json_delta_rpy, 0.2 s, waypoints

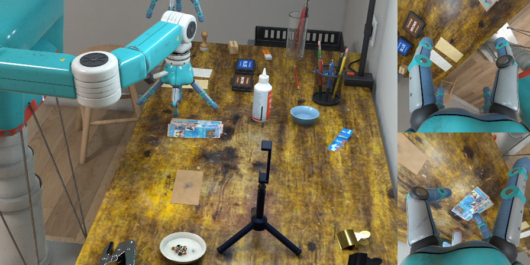R 497 -71 110, -1 1 -100, -6 100 1, 58, tips 0 -37 117, 94 0 110, 0 34 115, -94 0 110. L 445 215 245, 0 0 -100, 0 -100 0, 126, tips 0 73 123, 73 0 123, 0 -73 123, -73 0 123. Camera 718 -1525 873, -10 86 -49, 99 13 2

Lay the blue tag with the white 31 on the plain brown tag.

{"right": {"position": {"x": 6.5, "y": 37.8, "z": -29.5}, "rotation": {"roll": 0.5, "pitch": -0.1, "yaw": 0.5}, "grip": 0.43, "thumb": {"thumb_x": 0.0, "thumb_y": 0.0, "thumb_z": 1.0}, "index": {"index_x": 1.9, "index_y": 0.0, "index_z": -1.7}, "middle": {"middle_x": 0.0, "middle_y": 0.0, "middle_z": -1.0}, "ring": {"ring_x": -1.9, "ring_y": 0.0, "ring_z": -1.7}}, "left": {"position": {"x": 0.1, "y": -0.2, "z": 0.2}}}
